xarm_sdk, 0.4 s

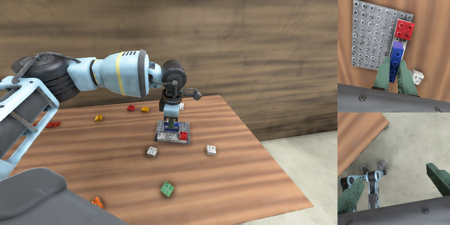R 362 -350 201, 1 0 -100, 0 -100 0, 110. L 533 137 96, 0 0 -100, -96 -26 0, 14. Base. Head 21 42. Camera 222 30 455, 69 27 -67, 36 -93 0
right.set_servo_cartesian([362.0, -349.7, 200.6, 179.7, -0.4, 0.0])
right.set_gripper_position(850)
left.set_servo_cartesian([533.2, 137.3, 96.1, 179.9, 0.3, -74.8])
left.set_gripper_position(109)
base.move(0.0, 0.0, 0.0)
head.move(21.1, 42.0)

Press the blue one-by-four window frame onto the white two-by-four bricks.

right.set_servo_cartesian([362.0, -349.8, 200.7, 179.7, -0.4, 0.0])
left.set_servo_cartesian([532.8, 136.2, 86.2, 179.5, -0.3, -74.8])
left.set_gripper_position(1)
